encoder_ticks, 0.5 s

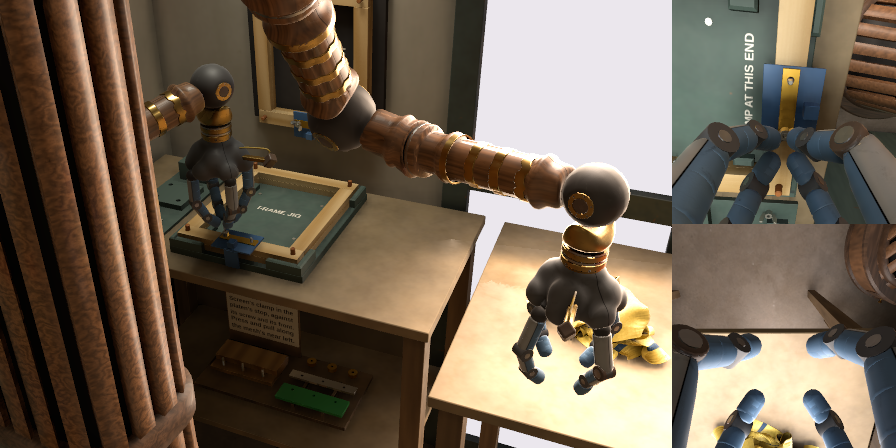R joints -17 39 113 114 145 95 25, 267 -607 138, 0 0 -100, 63 77 0, 65, tips 0 -42 179, 42 0 179, 0 42 179, -42 0 179. L joints -29 -10 9 112 2 -103 76, 441 124 93, -1 0 -100, -56 -83 0, 16, tips 0 17 179, 18 0 179, 0 -18 179, -18 0 179. Torso joints 605. Base. Camera -626 -723 895, 75 41 -52, 48 -88 -1
1854,2489,3328,3342,3693,3132,2327,65,0,-42,179,42,0,179,0,42,179,-42,0,179,1718,1938,2155,3325,2066,878,2910,16,0,17,179,18,0,179,0,-18,179,-18,0,179,605,0,0,2048

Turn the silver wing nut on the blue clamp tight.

1854,2489,3328,3342,3693,3132,2327,65,0,-42,179,41,0,179,0,42,179,-42,0,179,1799,1936,2088,3328,2058,882,3514,16,0,18,179,18,0,179,0,-18,180,-17,0,179,605,0,0,2048
